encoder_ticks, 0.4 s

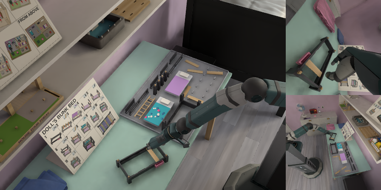R joints 58 70 71 -6 -37, 432 -619 116, -19 -38 -91, 87 -50 2, 16, tips 16 25 124, 16 69 126, 6 44 71. Torso joints 757. Base. Camera 1185 -149 1508, -54 -38 -75, -57 82 -1
2712,2846,2855,1982,1629,16,16,25,124,16,69,126,6,44,71,757,0,0,2048

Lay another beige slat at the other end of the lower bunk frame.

2712,2820,2872,1994,1629,17,16,25,124,15,69,126,6,44,73,757,0,0,2048
